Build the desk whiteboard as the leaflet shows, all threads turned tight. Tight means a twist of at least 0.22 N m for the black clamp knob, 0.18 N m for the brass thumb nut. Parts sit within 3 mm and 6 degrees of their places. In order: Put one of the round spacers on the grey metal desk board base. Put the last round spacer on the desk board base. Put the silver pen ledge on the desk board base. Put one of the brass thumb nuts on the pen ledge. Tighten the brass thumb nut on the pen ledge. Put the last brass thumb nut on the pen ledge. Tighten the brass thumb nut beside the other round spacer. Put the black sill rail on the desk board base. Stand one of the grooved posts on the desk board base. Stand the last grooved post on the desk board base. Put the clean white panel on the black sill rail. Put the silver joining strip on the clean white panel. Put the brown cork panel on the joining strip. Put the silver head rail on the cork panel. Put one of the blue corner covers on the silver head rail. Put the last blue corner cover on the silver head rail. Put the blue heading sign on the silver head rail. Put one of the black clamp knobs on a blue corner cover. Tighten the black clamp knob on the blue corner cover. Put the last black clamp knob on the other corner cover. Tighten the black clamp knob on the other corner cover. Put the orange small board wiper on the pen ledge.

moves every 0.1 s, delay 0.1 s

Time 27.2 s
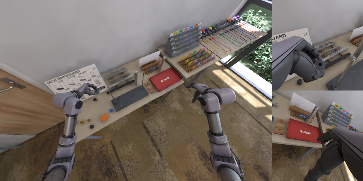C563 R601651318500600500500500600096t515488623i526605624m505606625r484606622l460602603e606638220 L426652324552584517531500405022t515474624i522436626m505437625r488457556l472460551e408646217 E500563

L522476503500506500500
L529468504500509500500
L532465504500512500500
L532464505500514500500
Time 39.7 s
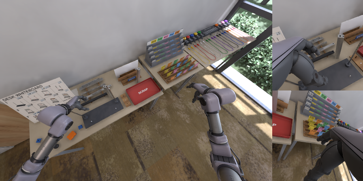C563 R600651318500600500500500600096t515488623i526605624m505606625r484606622l460602603e606638221 L413654299540591509544490411063t515492624i524414626m505414625r489460566l473462560e382627194 E500563

hold
hold
hold
L499500500
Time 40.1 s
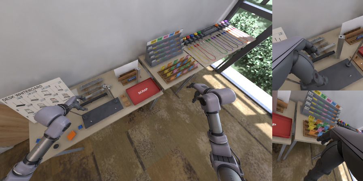C563 R601651318500600500500500600096t515488623i526605624m505606625r484606622l460602603e606638220 L412652298540591509544489411063t515492624i524414626m505414625r489460566l473462560e377622194 E500563

B504505494
B512512484
B521519472
B529526462
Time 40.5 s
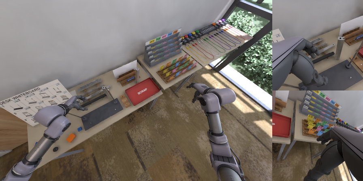C563 R601651318500600500500500600096t515488623i526605624m505606625r484606622l460602603e607638221 L412653298540591509544489411063t515492624i524414626m505414625r489460566l473462560e378621192 E500563

B536533452
B541537446
B546540439
B548542436
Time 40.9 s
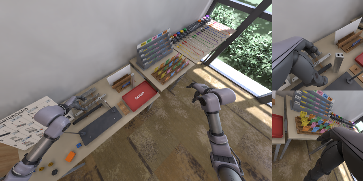C563 R601651318500600500500500600096t515488623i526605624m505606625r484606622l460602603e608638221 L412653298540591509544489411063t515492624i524414626m505414625r489460566l473462560e379621189 E500563

B549543435
B548542437
B545539440
B540535447
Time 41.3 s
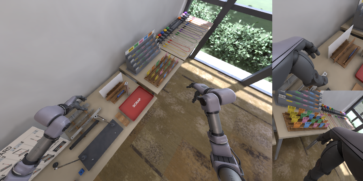C563 R600651318500600500500500600096t515488623i526605624m505606625r484606622l460602603e608638220 L412652298540591509544489411063t515492624i524414626m505414625r489460566l473462560e379621189 E500563

B534530455
B528525462
B520518473
B511510485
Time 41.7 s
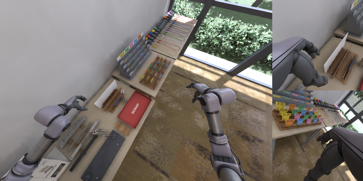C563 R600651318500600500500500600096t515488623i526605624m505606625r484606622l460602603e607638220 L412652299540591509544490411063t515492624i524414626m505414625r489460566l473462560e378621192 E500563

hold
hold
hold
hold
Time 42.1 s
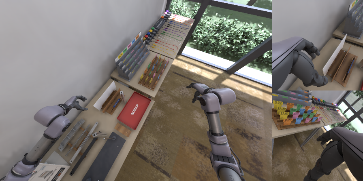C563 R601651318500600500500500600096t515488623i526605624m505606625r484606622l460602603e606638221 L412653298540591509544489411063t515492624i524414626m505414625r489460566l473462560e376621195 E500563

hold
hold
L497507497499498501500
L493515493497496502500
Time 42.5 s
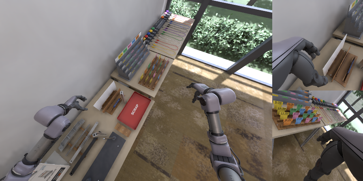C563 R601651318500600500500500600096t515488623i526605624m505606625r484606622l460602603e606638220 L412653298540591509545489411063t515492624i524414626m505414625r489460566l473462560e377621194 E500563

L487525488495492504500
L481534483494489505500
L478538479493488505500
L475539477492488506500
